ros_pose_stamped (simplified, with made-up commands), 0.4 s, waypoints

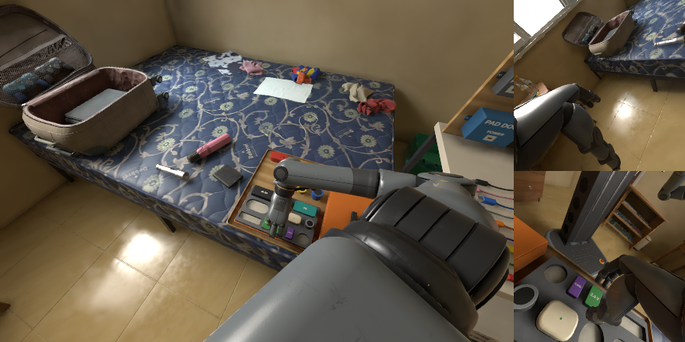R 302 -303 51, -1 -1 -100, -48 88 -1, 49, tips 16 13 124, 26 79 125, 6 80 125, -13 41 60. L 419 439 334, 0 0 -100, -100 0 0, 96, tips 17 13 122, 29 -106 123, 6 -107 125, -18 -107 121. Base. Head -38 50. Camera 111 -48 723, 51 -40 -77, -62 -79 0
right_pose: {position: {x: 0.3017, y: -0.3028, z: 0.0513}, orientation: {x: 0.250, y: -0.968, z: 0.004, w: 0.004}}
right_gripper: {position: 0.0495}
right_thumb: {thumb_x: 0.0163, thumb_y: 0.0134, thumb_z: 0.1236}
right_index: {index_x: 0.0265, index_y: 0.0792, index_z: 0.1247}
right_middle: {middle_x: 0.0056, middle_y: 0.0797, middle_z: 0.1245}
right_ring: {ring_x: -0.0133, ring_y: 0.0412, ring_z: 0.0604}
left_pose: {position: {x: 0.4192, y: 0.4387, z: 0.3336}, orientation: {x: 0.707, y: -0.707, z: 0.000, w: 0.000}}
left_gripper: {position: 0.0960}
left_thumb: {thumb_x: 0.0169, thumb_y: 0.0127, thumb_z: 0.1220}
left_index: {index_x: 0.0291, index_y: -0.1060, index_z: 0.1235}
left_middle: {middle_x: 0.0056, middle_y: -0.1069, middle_z: 0.1246}
left_ring: {ring_x: -0.0180, ring_y: -0.1070, ring_z: 0.1210}
base: {forward: 0.0000, left: 0.0000, turn_left: 0.000}
head: {pan: -0.664, tilt: 0.871}

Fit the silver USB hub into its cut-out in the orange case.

right_pose: {position: {x: 0.3434, y: -0.3449, z: 0.0744}, orientation: {x: 0.250, y: -0.968, z: 0.003, w: 0.004}}
right_gripper: {position: 0.0499}
right_thumb: {thumb_x: 0.0163, thumb_y: 0.0137, thumb_z: 0.1236}
right_index: {index_x: 0.0261, index_y: 0.0794, index_z: 0.1247}
right_middle: {middle_x: 0.0056, middle_y: 0.0800, middle_z: 0.1245}
right_ring: {ring_x: -0.0132, ring_y: 0.0403, ring_z: 0.0664}
left_pose: {position: {x: 0.4191, y: 0.4390, z: 0.3336}, orientation: {x: 0.707, y: -0.707, z: 0.000, w: 0.000}}
base: {forward: 0.0000, left: -0.0001, turn_left: 0.000}
head: {pan: -0.663, tilt: 0.871}
